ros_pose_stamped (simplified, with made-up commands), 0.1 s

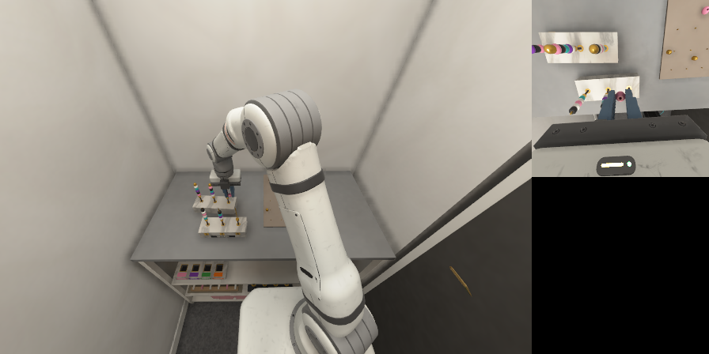R 503 287 1050, 1 0 -100, 0 -100 0, 16. Base. Camera 6 148 1617, 72 -2 -69, -3 -100 0
pose: {position: {x: 0.5030, y: 0.2867, z: 1.0496}, orientation: {x: 1.000, y: 0.001, z: 0.006, w: 0.001}}
gripper: {position: 0.0163}
base: {forward: 0.0000, left: 0.0000, turn_left: 0.000}

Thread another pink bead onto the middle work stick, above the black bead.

pose: {position: {x: 0.4670, y: 0.3178, z: 1.0624}, orientation: {x: 1.000, y: 0.002, z: 0.003, w: 0.001}}
gripper: {position: 0.0153}
base: {forward: -0.0001, left: 0.0000, turn_left: 0.000}
